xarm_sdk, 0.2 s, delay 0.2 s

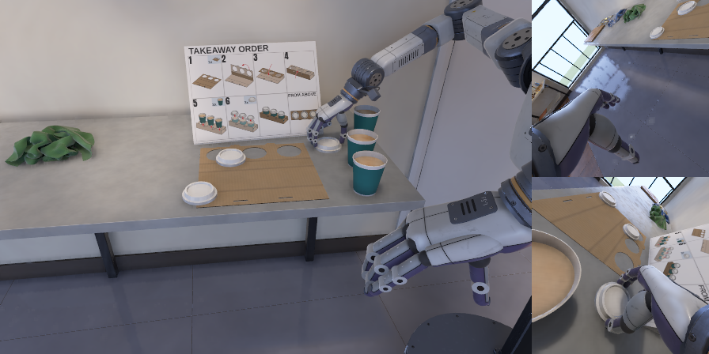R 431 -453 782, 0 0 -100, 99 14 0, 72, tips 15 3 124, 24 89 126, 6 91 125, -10 43 55, -22 42 51. L 450 270 952, 1 0 -100, -95 31 -1, 96, tips 15 12 123, 21 -106 124, 4 -106 125, -13 -107 122, -28 -104 102. Base. Camera 640 563 1279, -2 -85 -52, -100 2 0
right.set_servo_cartesian([430.9, -452.6, 781.6, -179.9, 0.0, 98.0])
right.set_gripper_position(633)
right.move_thumb(15.0, 3.4, 124.1)
right.move_index(23.9, 88.8, 125.7)
right.move_middle(5.9, 91.0, 125.4)
right.move_ring(-9.9, 43.2, 55.4)
right.move_little(-21.9, 41.7, 51.0)
left.set_servo_cartesian([450.3, 269.9, 951.9, -179.7, 0.1, -108.3])
left.set_gripper_position(850)
left.move_thumb(15.1, 12.0, 123.1)
left.move_index(21.1, -105.7, 124.2)
left.move_middle(4.0, -106.2, 125.3)
left.move_ring(-12.5, -106.9, 121.6)
left.move_little(-28.1, -104.4, 102.2)
base.move(0.0, 0.0, 0.0)

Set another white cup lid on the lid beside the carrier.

right.set_servo_cartesian([431.1, -452.6, 781.3, -179.8, 0.0, 98.0])
right.set_gripper_position(756)
right.move_thumb(15.0, -3.5, 124.1)
right.move_index(24.0, 96.9, 125.6)
right.move_middle(5.9, 96.0, 125.4)
right.move_ring(-9.7, 38.8, 61.9)
right.move_little(-21.1, 39.8, 57.3)
left.set_servo_cartesian([450.4, 269.9, 951.9, -179.7, 0.1, -108.3])
base.move(0.0, 0.2, 0.0)
